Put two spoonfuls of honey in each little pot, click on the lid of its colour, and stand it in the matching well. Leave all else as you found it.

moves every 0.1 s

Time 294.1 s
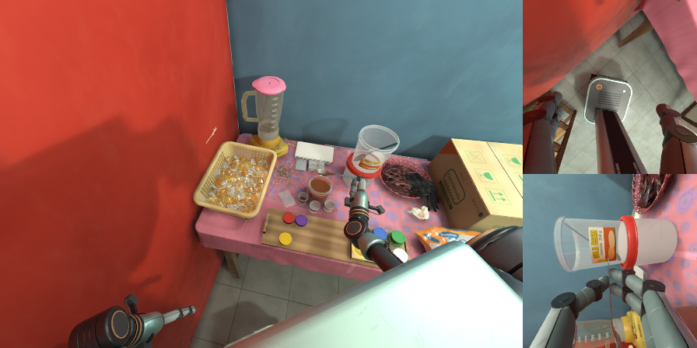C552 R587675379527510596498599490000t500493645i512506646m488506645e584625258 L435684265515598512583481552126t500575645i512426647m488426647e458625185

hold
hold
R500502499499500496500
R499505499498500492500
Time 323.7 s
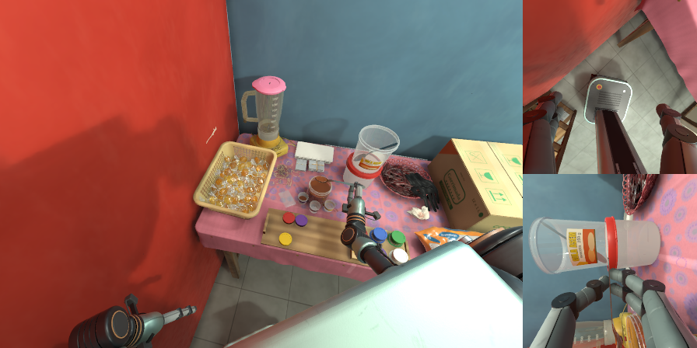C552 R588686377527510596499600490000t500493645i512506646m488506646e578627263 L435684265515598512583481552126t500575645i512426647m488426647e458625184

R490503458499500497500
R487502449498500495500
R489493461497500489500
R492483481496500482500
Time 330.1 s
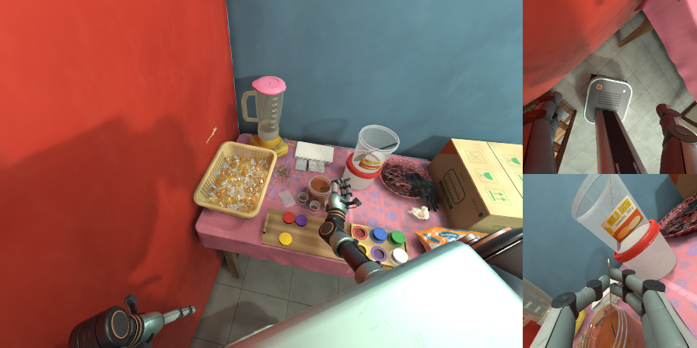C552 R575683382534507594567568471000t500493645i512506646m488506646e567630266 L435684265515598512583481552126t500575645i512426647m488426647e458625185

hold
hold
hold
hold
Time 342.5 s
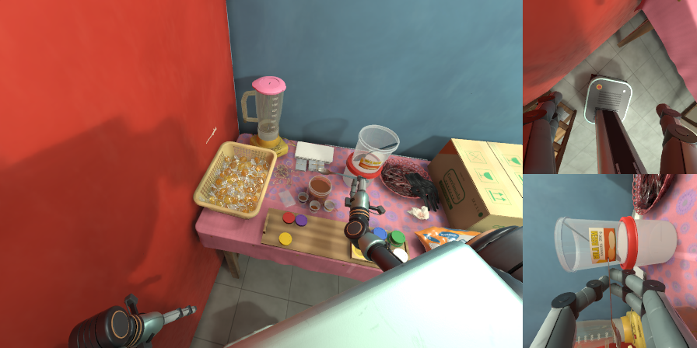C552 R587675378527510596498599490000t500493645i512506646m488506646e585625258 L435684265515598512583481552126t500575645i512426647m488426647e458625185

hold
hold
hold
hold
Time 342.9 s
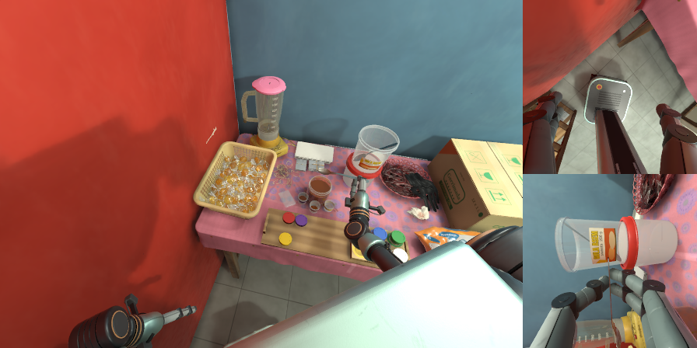C552 R587675378527510596498600491000t500493645i512506646m488506646e584625258 L435684265515598512583481552126t500575645i512426647m488426647e458625185

hold
hold
hold
R500502500499500497500
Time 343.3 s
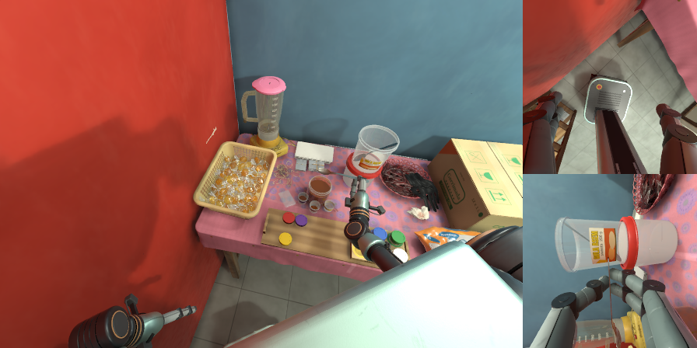C552 R587675378527510596498600490000t500493645i512506646m488506646e584625258 L435684265515598512583481552126t500575645i512426647m488426647e458625185

R500504499498500492500
R500506499496500485500
R498505499494500479500
R492498501491500470500
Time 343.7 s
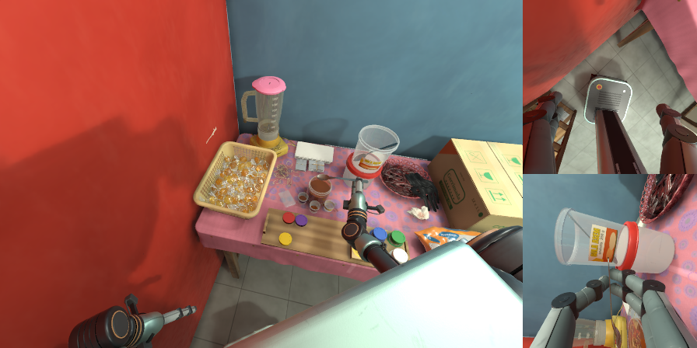C552 R587677378530509595523596483000t500493645i512506646m488506646e582626259 L435684265515598512583481552126t500575645i512426647m488426647e458625185

R486491503489500463500
R479494505489500460500
R476501506489500461500
R476506506491500468500
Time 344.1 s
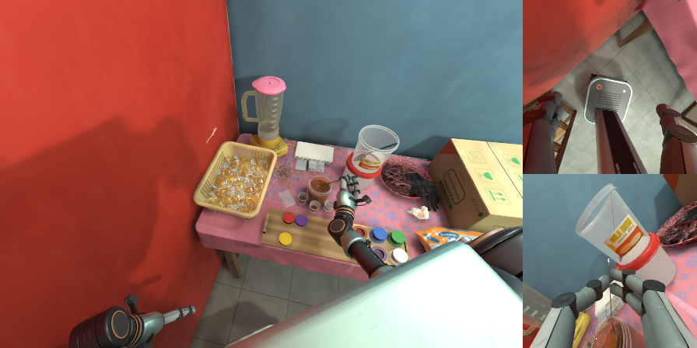C552 R578676381534507594569566470000t500493645i512506646m488506645e575628261 L435684265515598512583481552126t500575645i512426647m488426647e458625185

R482508505494500478500
R492508501498500492500
R502506498501500505500
R509506496504499515500
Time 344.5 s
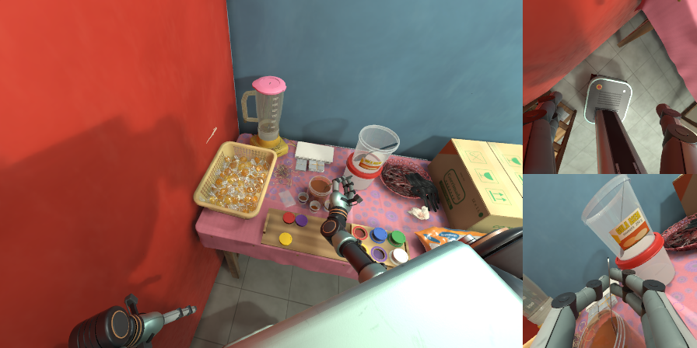C552 R576679381535506594573561469000t500493645i512506646m488506646e569630264 L435684265515598512583481552126t500575645i512426647m488426647e458625185

R512507496506499521500
R513510495507500526500
R513512495508500529500
R513514495509500531500
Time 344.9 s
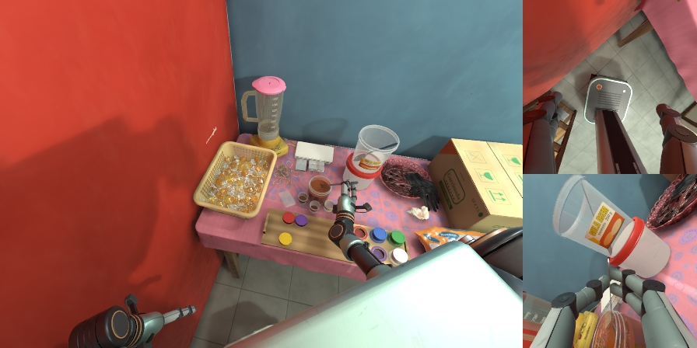C552 R581684380531509595545586477000t500493645i512506646m488506646e572629264 L435684265515598512583481552126t500575645i512426647m488426647e458625185

R513515496509500532500
R511514496509501533500
R509511497509501533500
R506501498507500525500
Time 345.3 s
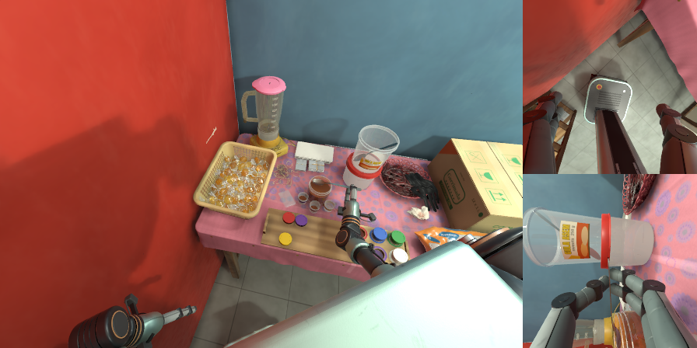C552 R586690379528510596502599489000t500493645i512506646m488506646e573628266 L435684265515598512583481552126t500575645i512426647m488426647e458625185

R504490498504500515500
R502480498
R501475498501500500500
R501474498500500498500
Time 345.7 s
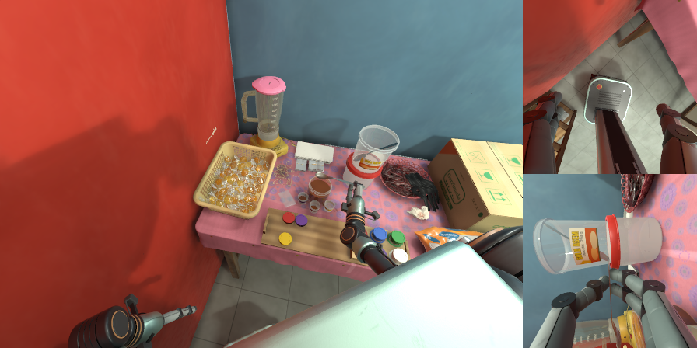C552 R587682379527510596494599491000t500493645i512506646m488506646e579627262 L435684265515598512583481552126t500575645i512426647m488426647e458625185

R501475499500500497500
R501479499
R501485499500500498500
R500491499
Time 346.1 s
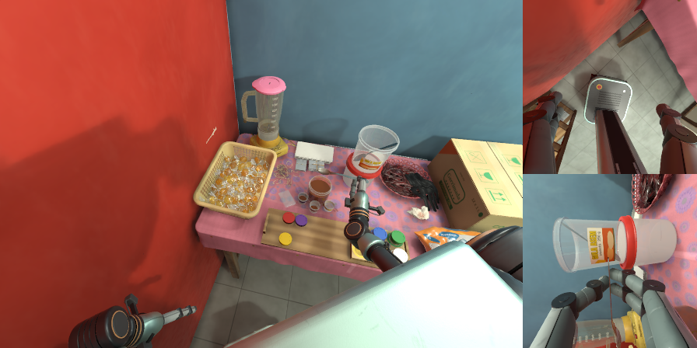C552 R587675378527510596497600491000t500493645i512506646m488506646e584625258 L435684265515598512583481552126t500575645i512426647m488426647e458625185

R500496499500500499500
hold
hold
hold
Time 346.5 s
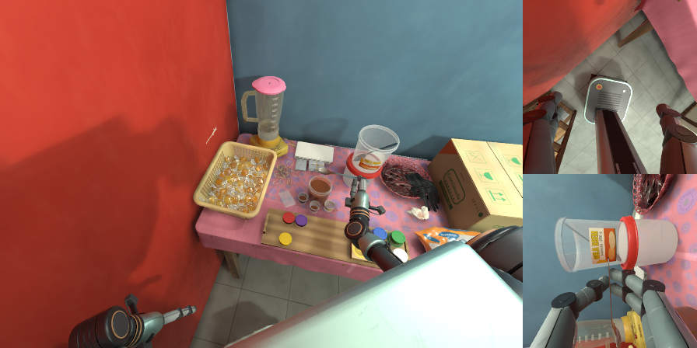C552 R587675378527510596498600491000t500493645i512506646m488506646e585625258 L435684265515598512583481552126t500575645i512426647m488426647e458625185

hold
hold
hold
hold
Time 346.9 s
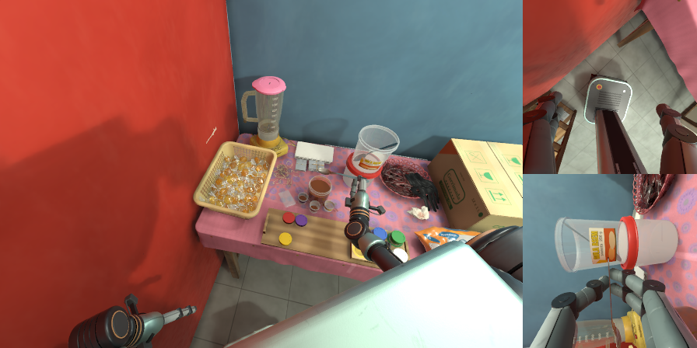C552 R587675378527510596498600491000t500493645i512506646m488506646e585625258 L435684265515598512583481552126t500575645i512426647m488426647e458625185

R499499499
R500501499499500496500
R500504499497500492500
R500506499496500486500
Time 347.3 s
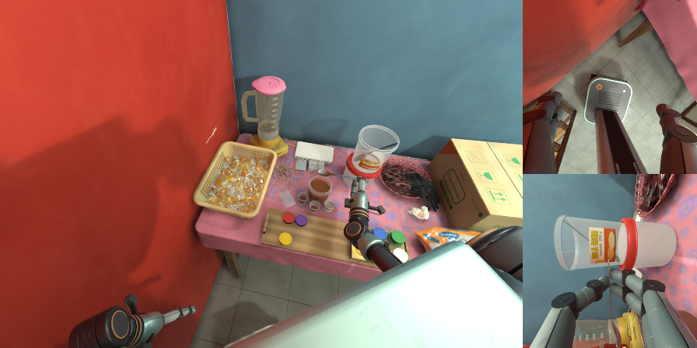C552 R587676378528510596506599488000t500493645i512506646m488506646e584625258 L435684265515598512583481552126t500575645i512426647m488426647e458625185

R498506499494500479500
R492502501492500472500
R487499503491500469500
R482505504491500469500
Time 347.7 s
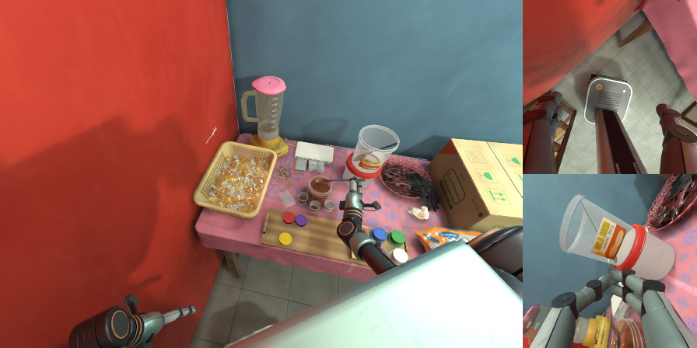C552 R584677379532509594544587477000t500493645i512506646m488506646e579627260 L435684265515598512583481552126t500575645i512426647m488426647e458625185

R480512505492500472500
R480512505495500480500
R485509503497500490500
R492506501499500498500
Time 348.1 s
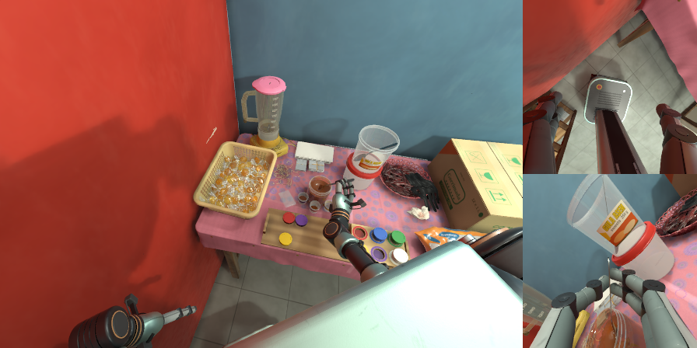C552 R577682381534507594563572471000t500493645i512506646m488506646e570630264 L435684265515598512583481552126t500575645i512426647m488426647e458625185

R500501499502500505500
R511482496505500516500
R520462494507500525500
R521460493509499531500
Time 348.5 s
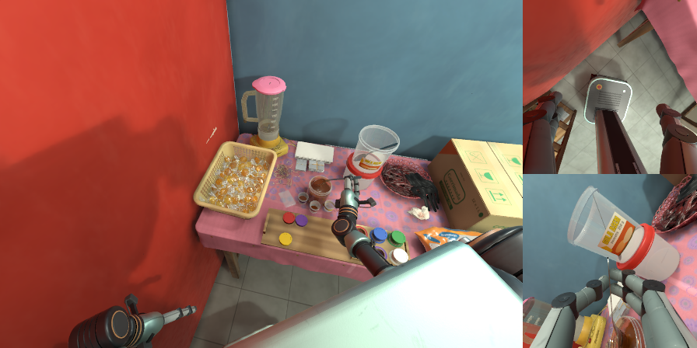C552 R582673380532509594542588478000t500493645i512506646m488506646e577628260 L435684265515598512583481552126t500575645i512426647m488426647e458625185

R517472493510499533500
R513489495509500531500
R508502497508500527500
R504507498505501518500
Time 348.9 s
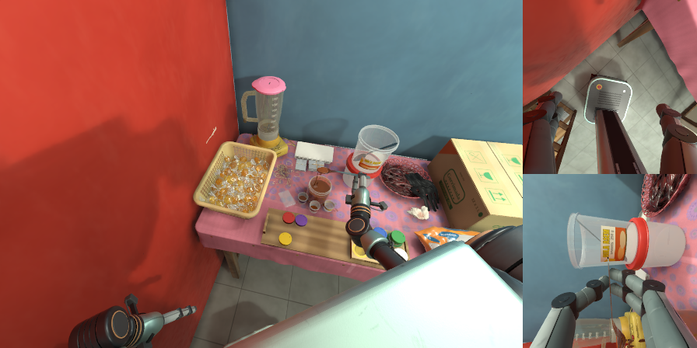C552 R587670378527510596502599489000t500493645i512506646m488506646e587623256 L435684265515598512583481552126t500575645i512426647m488426647e458625185

R501505499503501509500
hold
hold
hold
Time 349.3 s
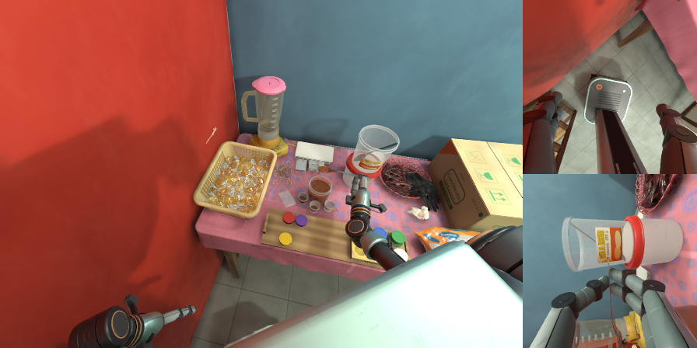C552 R587671378527510596498600491000t500493645i512506646m488506646e586624257 L435684265515598512583481552126t500575645i512426647m488426647e458625185

hold
hold
hold
hold
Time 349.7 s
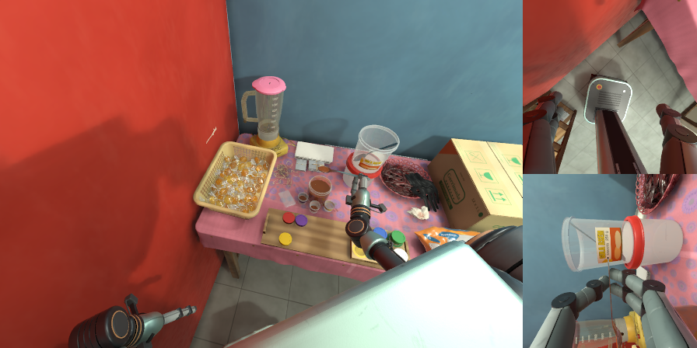C552 R587671378528510596498600490000t500493645i512506646m488506646e586624257 L435684265515598512583481552126t500575645i512426647m488426647e458625185

hold
hold
hold
hold
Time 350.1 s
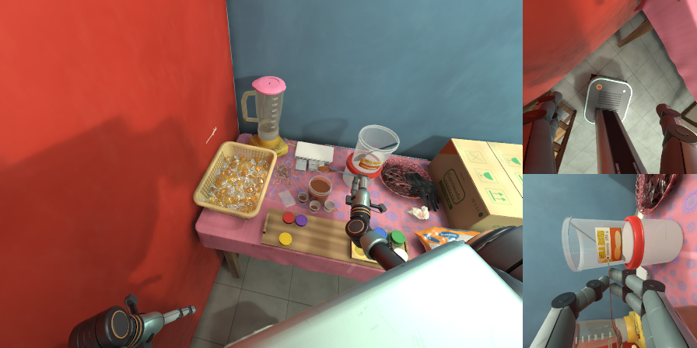C552 R587671378528510596498600490000t500493645i512506646m488506646e586624257 L435684265515598512583481552126t500575645i512426647m488426647e458625185

hold
hold
hold
hold
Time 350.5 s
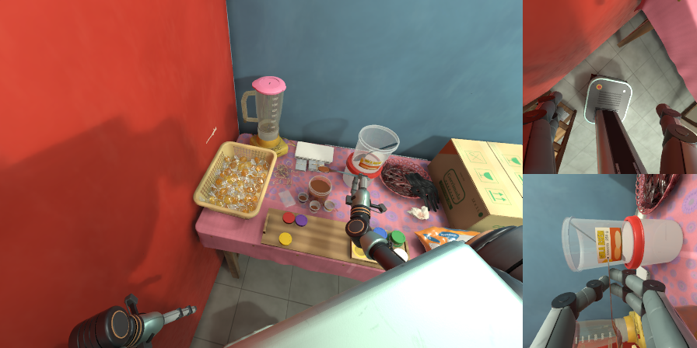C552 R587671378528510596498600490000t500493645i512506646m488506646e586624257 L435684265515598512583481552126t500575645i512426647m488426647e458625185

hold
hold
hold
hold
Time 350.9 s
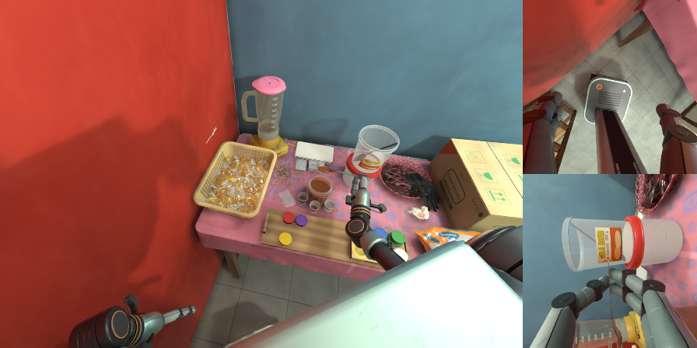C552 R587671378528510596498600490000t500493645i512506646m488506646e586624257 L435684265515598512583481552126t500575645i512426647m488426647e458625185

hold
hold
hold
R501509501
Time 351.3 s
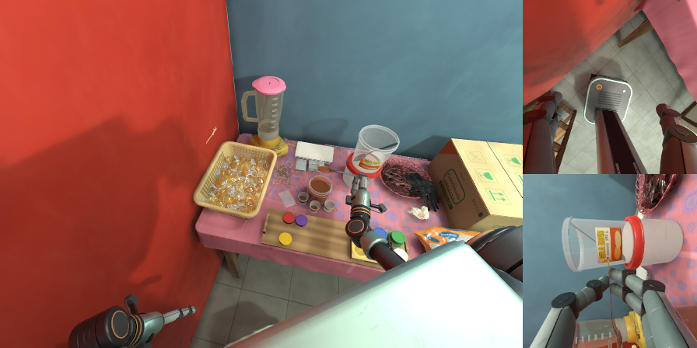C552 R587672379528510596498600491000t500493645i512506646m488506646e586624257 L435684265515598512583481552126t500575645i512426647m488426647e458625185

R502519503
R502523505
R501521506
R500520503
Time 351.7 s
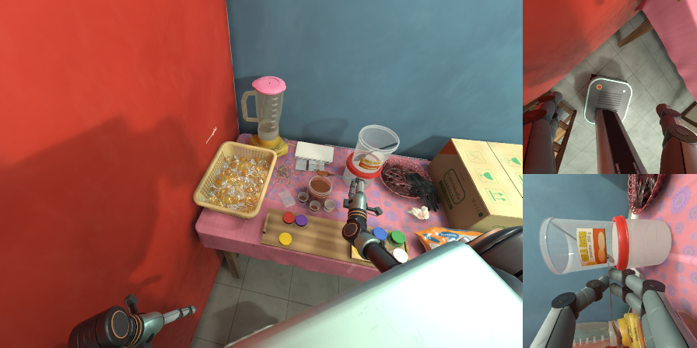C552 R588681381527510596498600491000t500493645i512506646m488506646e581626262 L435684265515598512583481552126t500575645i512426647m488426647e458625185

R499517498
R497511487499500499500
R494505474499500498500
R490503458499500497500
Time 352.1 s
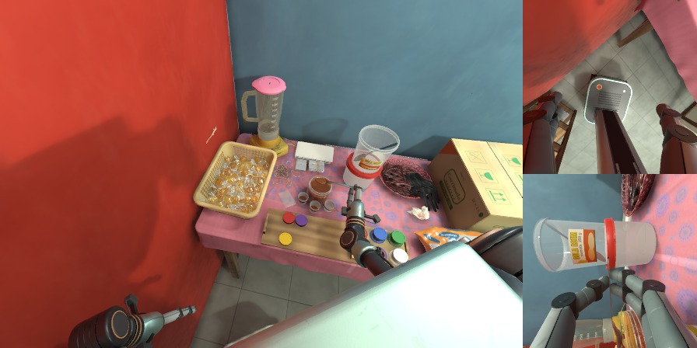C552 R586686374528510596500599489000t500493645i512506646m488506646e578627260 L435684265515598512583481552126t500575645i512426647m488426647e458625185

R487501449499500495500
R489493462497499489500
R492483481495499482500
R491477496493500473500
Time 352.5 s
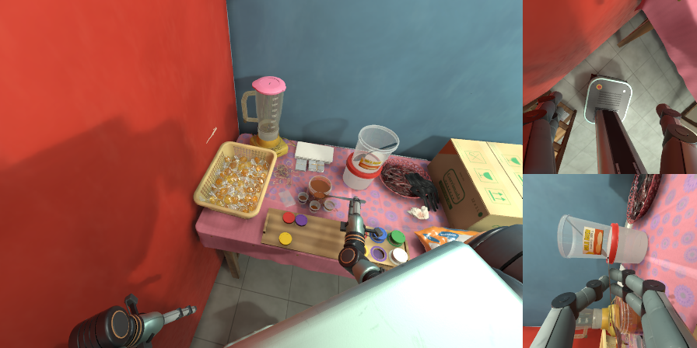C552 R582682361529510595519597484000t500493645i512506646m488506646e580626247 L435684265515598513583481552126t500575645i512426647m488426647e458625185

R487475503491500467500
R479475506490500462500
R473477507490500461500
R468479508490500462500
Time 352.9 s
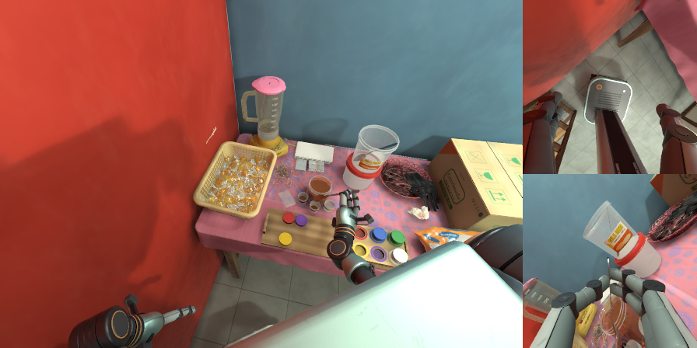C552 R573673363534507594565570471000t500493645i512506646m488506646e576627244 L435684265515598512583481552126t500575645i512426647m488426647e458625185

R467482509490500465500
R470487508492500470500
R475491506494500477500
R483492504496499485500
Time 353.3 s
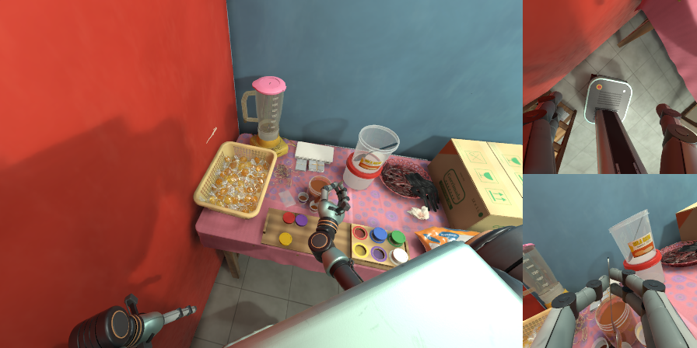C552 R561668366537504593586536465000t500493645i512506646m488506646e566630245 L435684265515598512583481552126t500575645i512426647m488426647e458625185

R489491503497499491500t500526484i500481490
R492490502498499493500
R493490502499500493500
R493491501499500494500
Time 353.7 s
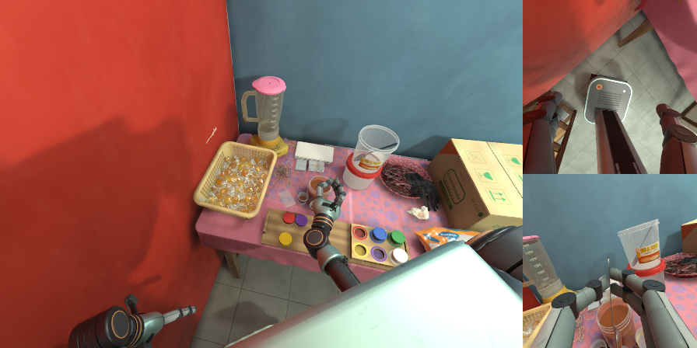C552 R558664368536502593590526464000t500493645i512506646m488506646e563631245 L435684265515598512583481552126t500575645i512426647m488426647e458625185

R492491501498500494500
R491491501498500494500
R492491502498500493500
R492491502498500493500
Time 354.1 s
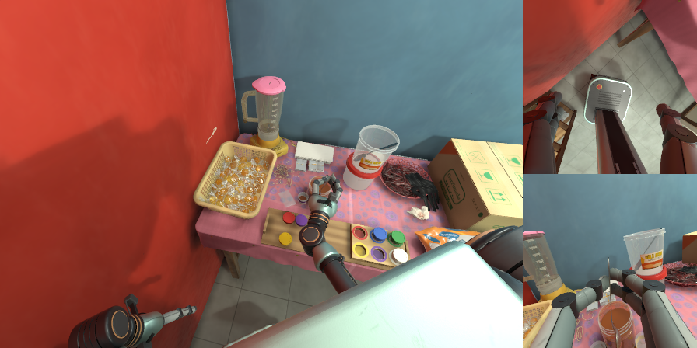C552 R555660369536502593592516464000t500493645i512506646m488506646e560631245 L435684265515598512583481552126t500575645i512426647m488426647e458625185

R493492501499500494500
R495493500
R498495500
R500496500
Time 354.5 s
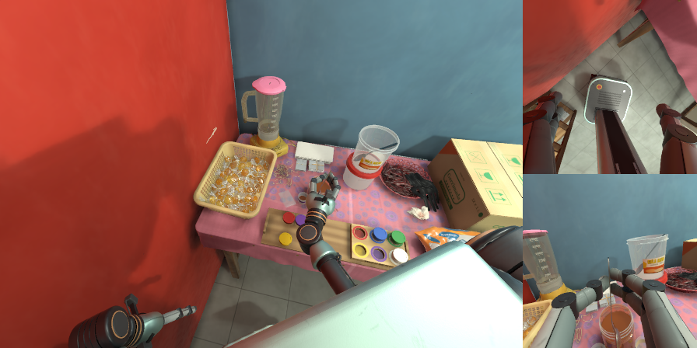C552 R553658369537501593592512464000t500493645i512506646m488506646e559631245 L435684265515598512583481552126t500575645i512426647m488426647e458625185

R501497499
hold
R500498499
hold
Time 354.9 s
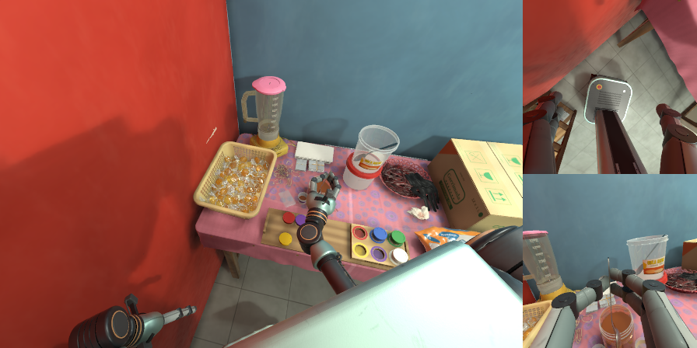C552 R553658369537501593592512464000t500493645i512506646m488506646e559631245 L435684265515598512583481552126t500575645i512426647m488426647e458625185

hold
hold
hold
hold
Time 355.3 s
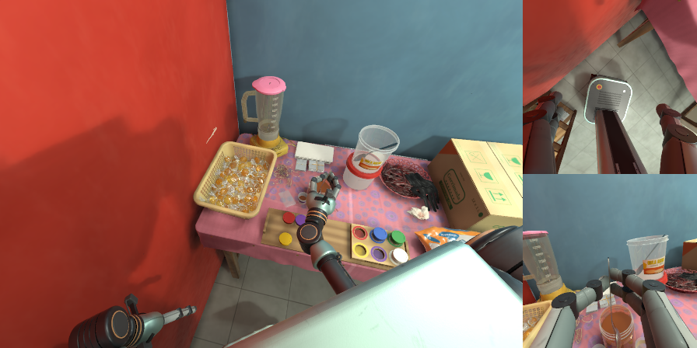C552 R553658369537501593592512464000t500493645i512506646m488506646e559631245 L435684265515598512583481552126t500575645i512426647m488426647e458625185

hold
hold
hold
hold
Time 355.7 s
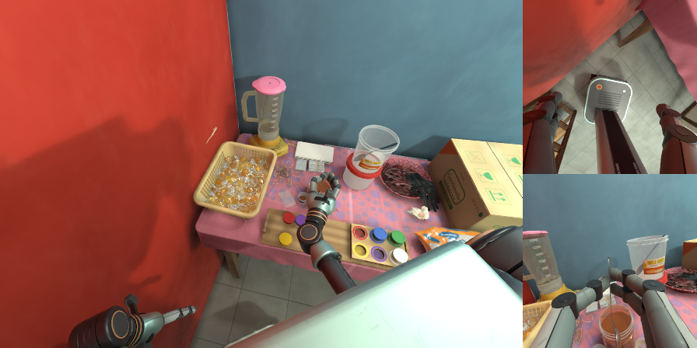C552 R553658369537501593592512464000t500493645i512506646m488506646e559631245 L435684265515598512583481552126t500575645i512426647m488426647e458625185

hold
hold
hold
hold
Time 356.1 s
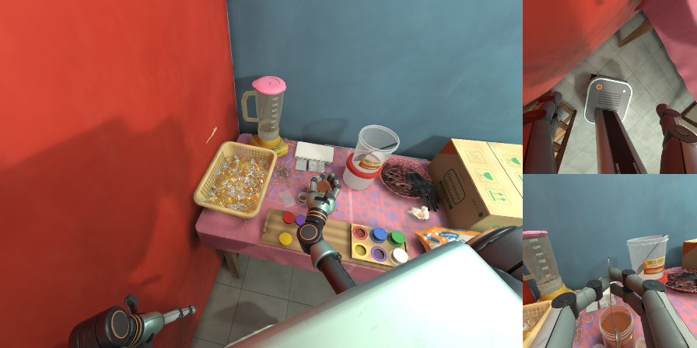C552 R553658369537501593592512464000t500493645i512506646m488506646e559631245 L435684265515598512583481552126t500575645i512426647m488426647e458625185

hold
hold
R503498494501500504500
R508498489502500508500
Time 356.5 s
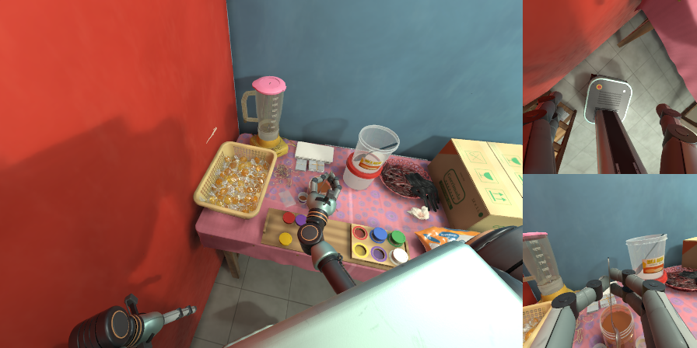C552 R554657368537502593592516464000t500493645i512506646m488506646e559631244 L435684265515598512583481552126t500575645i512426647m488426647e458625185

R518500487504500515500
R527502489506500522500
R535508490508500528500
R539515489510500533500
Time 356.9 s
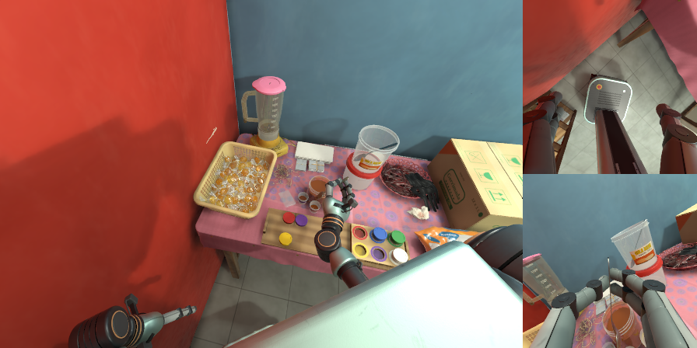C552 R566660363535505594581549467000t500493645i512506646m488506646e570628240 L435684265515598512583481552126t500575645i512426647m488426647e458625185

R539522489510500536500
R535526489510501536500
R530530490510501536500
R525532492510500535500
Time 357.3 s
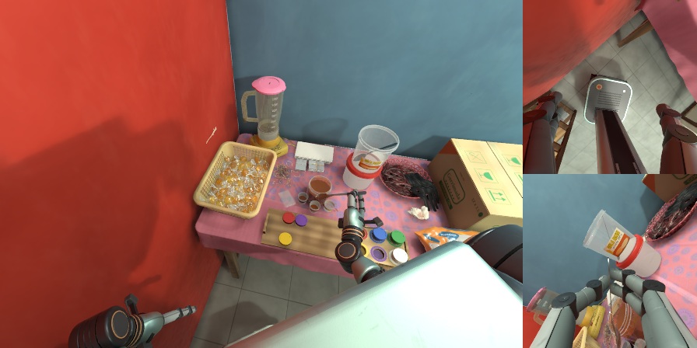C552 R579672359532509594546586477000t500493645i512506646m488506646e582624241 L435684265515598512583481552126t500575645i512426647m488426647e458625185

R519532494510500534500
R513531496509500532500
R508528497508501528500
R505526498506501525500
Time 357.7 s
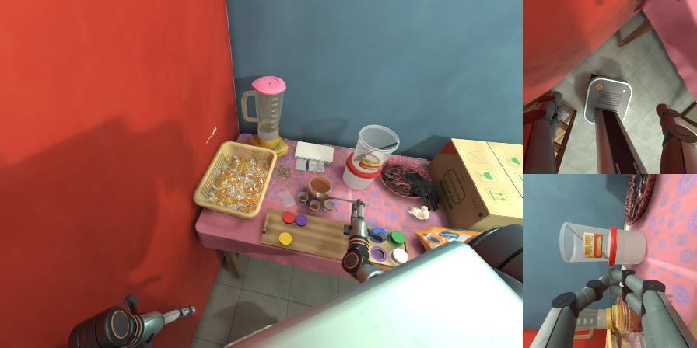C552 R585685358528509596505599489000t500493645i512506646m488506646e582625244 L435684265515598512583481552126t500575645i512426647m488426647e458625185

R501520499505500520500
R500513503504500514500
R503505524
R506498546500500499500
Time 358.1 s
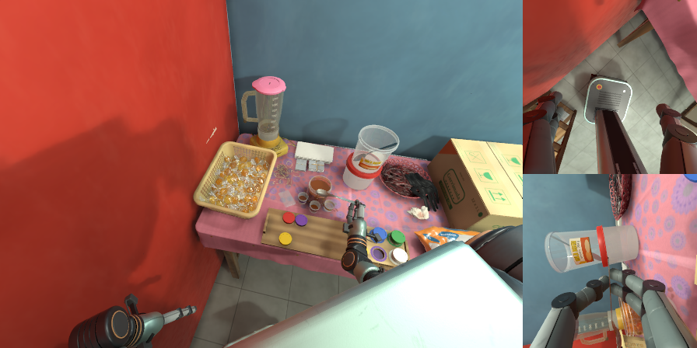C552 R586689365526509596489599494000t500493645i512506646m488506646e579627251 L435684265515598513583481552126t500575645i512426647m488426647e458625185

R506487547496500488500
R502478533493500478500
R495474516491500471500
R490474507490500466500
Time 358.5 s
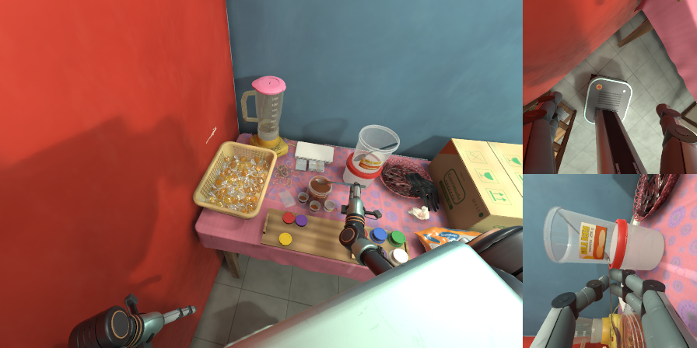C552 R586681377529510595522596483000t500493645i512506646m488506646e579627259 L435684265515598512583481552126t500575645i512426647m488426647e458625184

R487480502490500466500
R482493503491500467500
R479508505493500472500
R480513505495500480500
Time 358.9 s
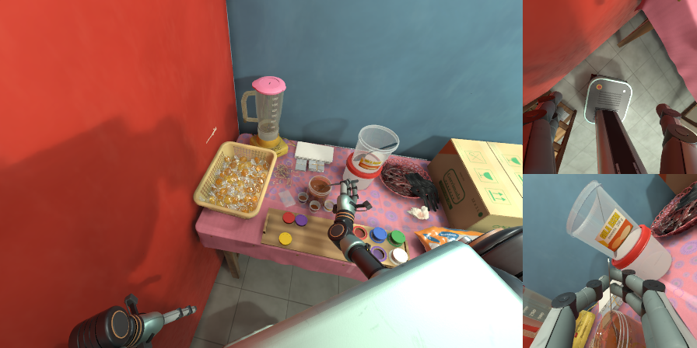C552 R578680379533507594560575473000t500493645i512506646m488506646e574629260 L435684265515598512583481552126t500575645i512426647m488426647e458625185

R485510504497500490500
R493506501499500499500
R502499498502500506500
R512479495505500516500
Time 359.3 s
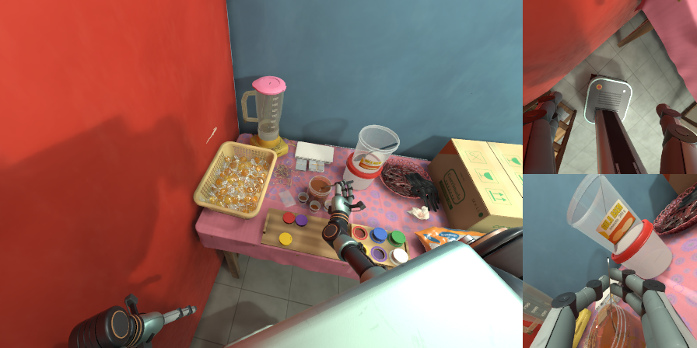C552 R577682379534508594559576473000t500493645i512506646m488506646e570630263 L435684265515598512583481552126t500575645i512426647m488426647e458625185

R520460493507500525500
R521461493509499531500
R518473493510499533500
R513490495509500531500
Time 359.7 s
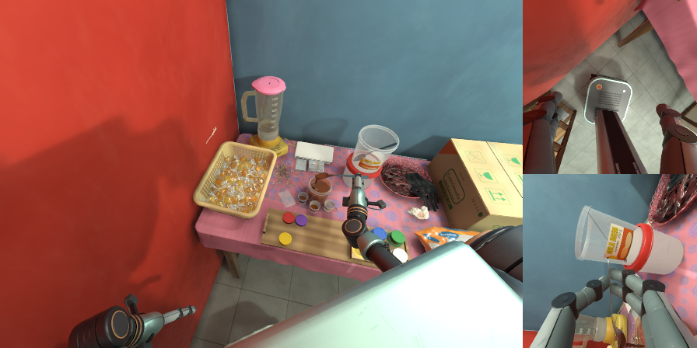C552 R585668377529510595520597484000t500493645i512506646m488506646e585624255 L435684265515598512583481552126t500575645i512426647m488426647e458625185

R508504497508500527500
R504508499506500518500
R501505499503501508500
hold
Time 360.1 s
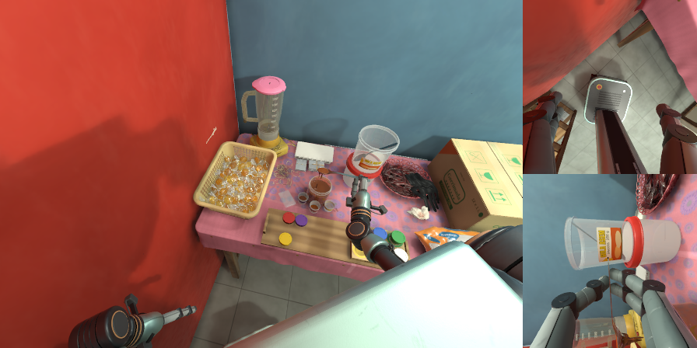C552 R587671376527510596498600490000t500493645i512506646m488506646e587623255 L435684265515598512583481552126t500575645i512426647m488426647e458625185

R500500499500500501500
R500499499
hold
hold
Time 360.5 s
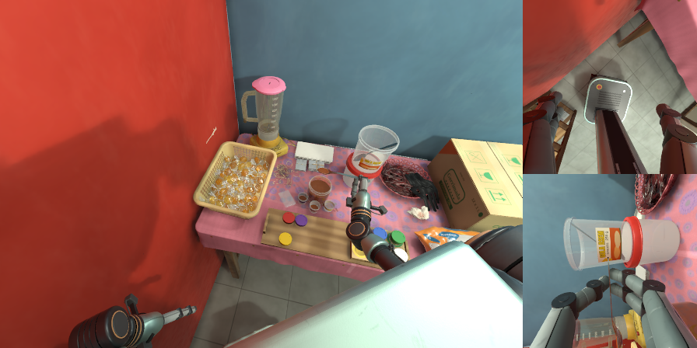C552 R587671376527510596498599490000t500493645i512506646m488506646e587623255 L435684265515598512583481552126t500575645i512426647m488426647e458625185

hold
hold
hold
hold
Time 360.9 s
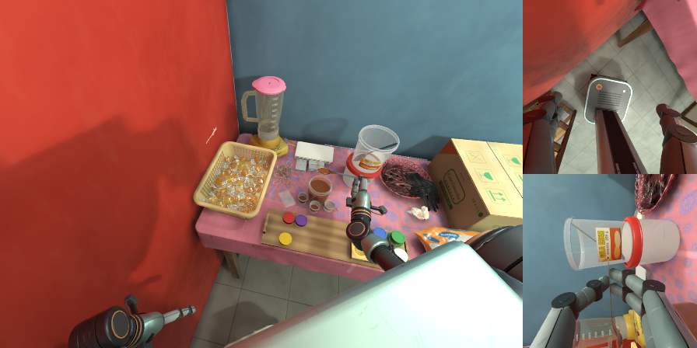C552 R587671376527510596498599490000t500493645i512506646m488506646e587623255 L435684265515598512583481552126t500575645i512426647m488426647e458625185

hold
hold
hold
hold
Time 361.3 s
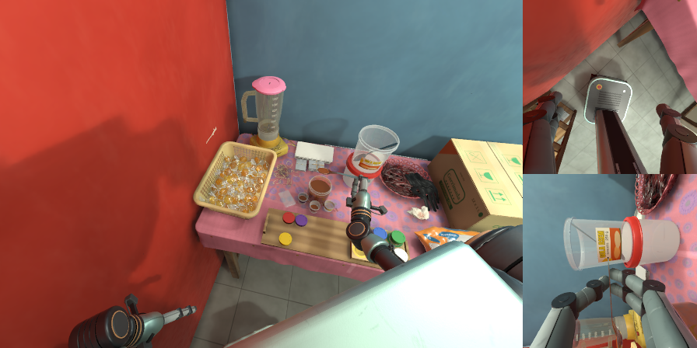C552 R587671376527510596498599490000t500493645i512506646m488506646e587623255 L435684265515598512583481552126t500575645i512426647m488426647e458625185

hold
hold
hold
hold
